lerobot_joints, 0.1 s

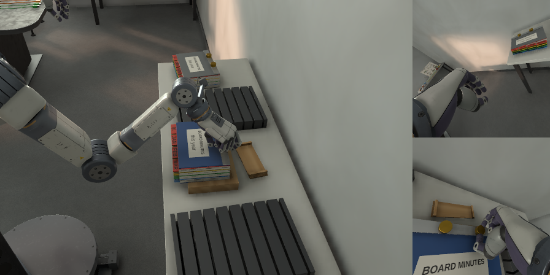R joints 24 9 28 104 -25 -95 26, 504 -517 98, 2 -2 -100, 41 -91 3, 9, tips 18 30 106, 18 63 108, 6 45 63, -10 41 57, -22 41 52. L joints 44 64 -24 131 53 -89 46, 500 291 283, 17 0 -99, -99 0 -17, 10, tips 15 -35 124, 21 -59 126, 4 -60 125, -12 -60 121, -28 -62 109. Torso joints 650. Base. Camera -105 -1003 818, 56 51 -65, 68 -74 0
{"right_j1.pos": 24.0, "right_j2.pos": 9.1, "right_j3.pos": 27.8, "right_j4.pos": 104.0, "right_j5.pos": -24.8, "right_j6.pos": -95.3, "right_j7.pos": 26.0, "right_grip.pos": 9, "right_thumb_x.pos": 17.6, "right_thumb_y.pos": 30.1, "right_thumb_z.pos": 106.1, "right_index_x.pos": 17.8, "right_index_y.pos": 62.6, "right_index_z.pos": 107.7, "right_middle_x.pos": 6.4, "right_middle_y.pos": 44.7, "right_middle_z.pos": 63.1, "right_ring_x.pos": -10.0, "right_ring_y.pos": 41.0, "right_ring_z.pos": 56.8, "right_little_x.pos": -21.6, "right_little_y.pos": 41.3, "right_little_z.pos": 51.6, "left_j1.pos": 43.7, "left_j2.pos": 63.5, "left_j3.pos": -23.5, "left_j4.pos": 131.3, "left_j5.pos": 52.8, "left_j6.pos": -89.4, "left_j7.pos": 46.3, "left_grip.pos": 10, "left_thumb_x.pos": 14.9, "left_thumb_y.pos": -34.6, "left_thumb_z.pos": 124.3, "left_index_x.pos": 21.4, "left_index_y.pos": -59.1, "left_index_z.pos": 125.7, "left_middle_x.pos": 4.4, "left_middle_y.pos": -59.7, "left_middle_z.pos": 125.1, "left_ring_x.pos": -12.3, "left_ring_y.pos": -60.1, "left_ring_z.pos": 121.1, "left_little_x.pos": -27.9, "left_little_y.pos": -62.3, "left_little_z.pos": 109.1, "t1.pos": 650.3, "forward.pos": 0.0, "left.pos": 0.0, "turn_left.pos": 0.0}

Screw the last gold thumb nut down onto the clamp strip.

{"right_j1.pos": 31.7, "right_j2.pos": 6.2, "right_j3.pos": 25.3, "right_j4.pos": 93.8, "right_j5.pos": -46.0, "right_j6.pos": -103.6, "right_j7.pos": 50.5, "right_grip.pos": 0, "right_thumb_x.pos": 18.3, "right_thumb_y.pos": 39.6, "right_thumb_z.pos": 101.6, "right_index_x.pos": 19.9, "right_index_y.pos": 51.4, "right_index_z.pos": 102.3, "right_middle_x.pos": 6.4, "right_middle_y.pos": 44.1, "right_middle_z.pos": 63.5, "right_ring_x.pos": -10.1, "right_ring_y.pos": 42.8, "right_ring_z.pos": 56.0, "right_little_x.pos": -21.1, "right_little_y.pos": 41.2, "right_little_z.pos": 51.6, "left_j1.pos": 43.9, "left_j2.pos": 63.3, "left_j3.pos": -23.6, "left_j4.pos": 131.3, "left_j5.pos": 52.7, "left_j6.pos": -89.6, "left_j7.pos": 46.3, "left_grip.pos": 11, "left_thumb_x.pos": 15.0, "left_thumb_y.pos": -34.3, "left_thumb_z.pos": 124.3, "left_index_x.pos": 21.4, "left_index_y.pos": -59.3, "left_index_z.pos": 125.8, "left_middle_x.pos": 4.4, "left_middle_y.pos": -59.8, "left_middle_z.pos": 125.2, "left_ring_x.pos": -12.4, "left_ring_y.pos": -60.4, "left_ring_z.pos": 121.2, "left_little_x.pos": -28.3, "left_little_y.pos": -62.8, "left_little_z.pos": 109.3, "t1.pos": 650.1, "forward.pos": 0.1, "left.pos": 0.0, "turn_left.pos": 0.0}
